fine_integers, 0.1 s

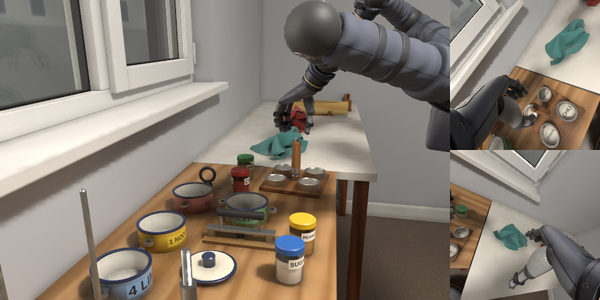R 431 -89 332, 0 0 -100, 100 0 0, 96, tips 15 -12 123, 21 106 124, 4 106 125, -13 107 122, -28 104 102. L 439 162 170, 0 0 -100, -99 14 0, 50, tips 15 -14 124, 21 -79 125, 4 -79 125, -13 -80 121, -28 -82 109. Camera -39 1083 413, 60 -75 -28, -78 -62 -3
43121,-8883,33185,-22214,-22214,4,9600,1495,-1202,12307,2111,10564,12424,395,10632,12533,-1255,10667,12163,-2815,10435,10223,43897,16229,17010,20584,-23689,20,4992,1541,-1440,12449,2134,-7926,12546,398,-7939,12539,-1271,-7989,12150,-2772,-8228,10880

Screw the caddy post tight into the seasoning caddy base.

43122,-8881,33184,-22214,-22215,2,9600,1492,-1200,12307,2112,10562,12425,393,10631,12533,-1256,10666,12164,-2816,10434,10224,43910,16233,16297,20891,-23417,20,5007,1539,-1507,12451,2131,-7947,12548,446,-7926,12537,-1274,-7968,12147,-2771,-8234,10877
